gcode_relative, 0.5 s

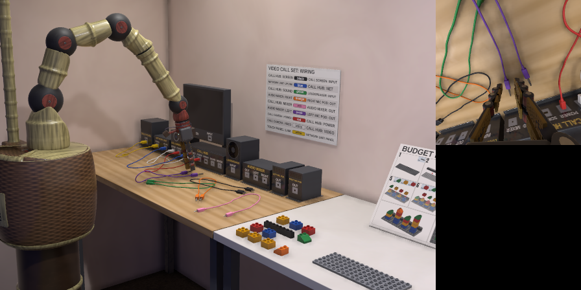R 619 -153 854, 18 -9 -98, 42 91 0, 29. Base. Camera -859 -1937 1451, 66 72 -21, 74 -68 0

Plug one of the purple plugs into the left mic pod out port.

G91 G1 X-3.5 Y-4.8 Z-31.0 A0.4 B0.1 C9.7 S0.0
